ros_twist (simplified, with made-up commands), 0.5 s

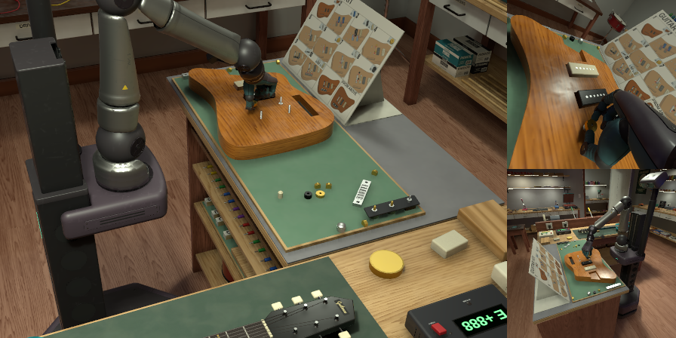R 455 111 922, 0 0 -100, 70 71 0, 7, tips 18 31 106, 18 62 108, 6 44 66, -10 42 59, -22 40 53. Base. Camera -184 -1321 1831, 33 74 -58, 92 -39 2

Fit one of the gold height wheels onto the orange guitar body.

twist: {linear: {x: 0.000, y: 0.000, z: -0.012}, angular: {x: -0.01, y: -0.01, z: -0.19}}
gripper: {position: 0.003}
thumb: {thumb_x: 0.000, thumb_y: 0.000, thumb_z: 0.000}
index: {index_x: 0.000, index_y: 0.000, index_z: 0.000}
middle: {middle_x: 0.000, middle_y: 0.000, middle_z: 0.000}
ring: {ring_x: 0.000, ring_y: 0.000, ring_z: 0.000}
little: {little_x: 0.000, little_y: 0.000, little_z: 0.000}
cmd_vel: {linear: {x: 0.000, y: 0.000}, angular: {z: 0.000}}
